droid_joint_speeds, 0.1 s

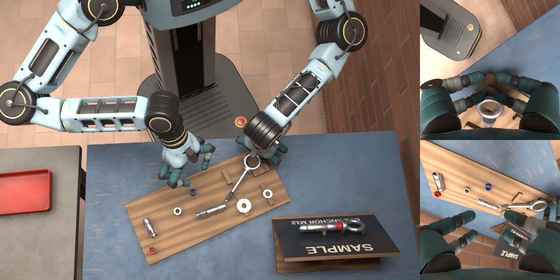R joints 33 63 -47 136 -133 84 132, 420 -202 135, 41 7 -91, -33 94 -8, 40, tips 19 -28 112, 19 28 113, -19 28 112, -19 -28 113. L joints 55 9 -79 82 58 -99 -79, 406 6 20, -10 15 -98, 85 52 -1, 14, tips 19 15 109, 19 -15 109, -19 -15 109, -19 15 109. Torso joints 700. Base. Camera 708 -297 1228, -30 15 -94, 44 90 0

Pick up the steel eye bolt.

[0.00, 0.00, 0.00, 0.00, 0.00, 0.00, 0.00, 0.64, 0.000, 0.000, 0.000, 0.000, 0.000, 0.000, 0.000, 0.000, 0.000, 0.000, 0.000, 0.000, 0.10, -0.10, 0.04, 0.00, -0.02, -0.02, 0.02, 0.64, 0.000, 0.015, 0.015, 0.000, -0.015, 0.015, 0.000, -0.015, 0.015, 0.000, 0.030, 0.015, 0.000, 0.000, 0.000, 0.00]
